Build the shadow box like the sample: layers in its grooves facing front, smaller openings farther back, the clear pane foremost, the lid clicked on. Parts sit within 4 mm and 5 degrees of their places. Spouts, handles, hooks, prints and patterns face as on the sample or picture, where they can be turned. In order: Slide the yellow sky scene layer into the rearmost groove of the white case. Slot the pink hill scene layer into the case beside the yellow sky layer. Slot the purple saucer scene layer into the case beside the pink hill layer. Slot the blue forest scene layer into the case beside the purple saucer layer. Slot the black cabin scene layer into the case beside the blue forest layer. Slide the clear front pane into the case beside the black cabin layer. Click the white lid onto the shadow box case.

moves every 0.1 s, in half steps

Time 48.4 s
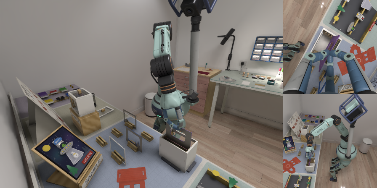C523 R532585366525594478430503429000t500491647i506504645m495504646e527496461

R503534497503500503500
R503548497
R500552500
R499544503
R500532500
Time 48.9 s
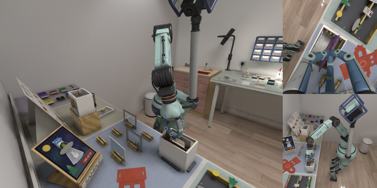C523 R532596366524595480430503429000t500491647i506504645m495504646e526499457

R500522500
R500516500
R500508500
hold
hold
R500502500t500506497i494496496m506496496
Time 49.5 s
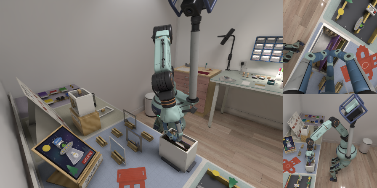C523 R532600366524595480430503429000t500491647i506504645m495504646e526500455

Rt500501500i499500500m501500500
R500502500t500498500i502501500m498501500
Rt500496500i504502500m497502500
Rt500496499i503501499m497501499
hold
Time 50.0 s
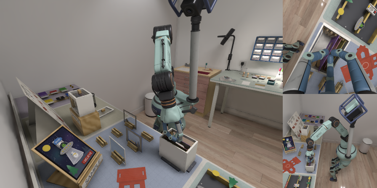C523 R532601366524595480430503429007t500487647i509506645m492506646e526500455

Ri502500501m497501501
Ri502501501m497501501
R496488501i502501501
R489470504t500497500i503502501m496502500
R461466515498502501500t500494500i506503500m493503500
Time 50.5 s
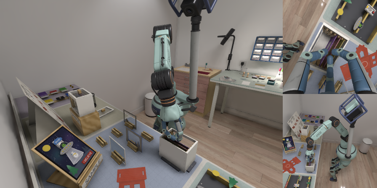C523 R531597366524595479430502429013t500485646i512507646m488508646e526499457

R426476530496502499500i506503500m494503500
R400488541493500498500
R387500547493500498500
R385506546493502498500
R386508545493502498500
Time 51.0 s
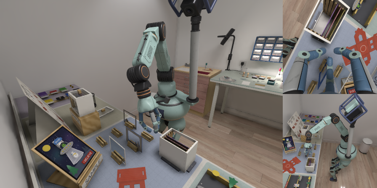C523 R505595377525593473429499430025t500480646i518510646m482510646e517496465

R396512542493500498500
R413516536496500499500
R437518526
R459520516500502500500
R480518509
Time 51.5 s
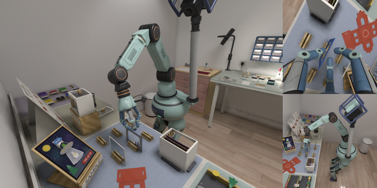C523 R484599385527591469428498430025t500480646i518510646m482510646e508498468

R494510502
hold
hold
R500500500
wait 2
R500508500
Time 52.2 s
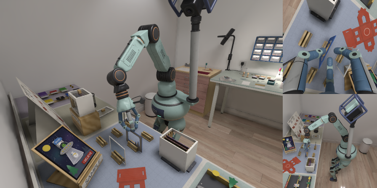C523 R483600385526591469428498431025t500480646i518510646m482510646e507498468

R500520500t500502500i499499500m502499500
R500524500498500501500t500504500i497498500m504498500
R500524500t500504500m504498500
R500516500t500504500i497498500m504497500
Rt500504500i496498500m504497500
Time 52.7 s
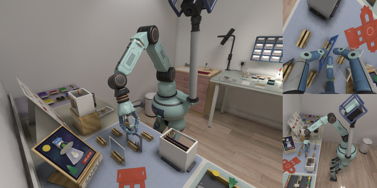C523 R484605385526591469428497431017t500484646i515509646m486508647e506500466

Rt500504500m504497500
Rt500504500i496498500m504498500
Rt500504500i496498500m505498500
Rt500504500i496498500m505498500
Rt500501500i496498500m501499499
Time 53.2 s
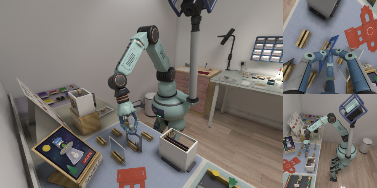C523 R483606385526591469428497431005t500490647i510506647m492506647e506500466

Ri500499500m501498499
Rt500505497i496497497m506495496
R500490500t500509495i491494494m511493494
R500474500t500512494i488493492m513492492
R503454501i490493493m511492493
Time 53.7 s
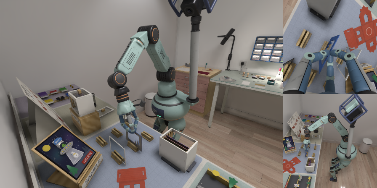C523 R483603385526591469428497431000t500491646i507505645m495504646e507499467

R506438500i489493493m510492493
R518428496499500498500
R533428491499500496500
R550432485498500494500
R563442481498500494500
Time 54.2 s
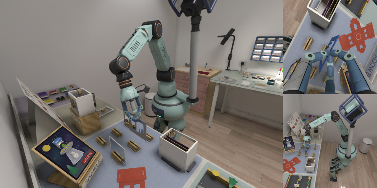C523 R491585384528590468428498431000t500491646i507505645m495504646e513493473

R578454475496500495500
R593464470496500495500
R603476467496500493500
R605488466496498493500m509491493
R599494468497498492500
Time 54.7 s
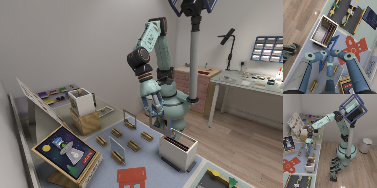C523 R516576375532588465428499431000t500491646i507505645m495504646e522489474

R590498472498500494500
R568502477497500497500
R551504483497500497500
R530504490
R515504495
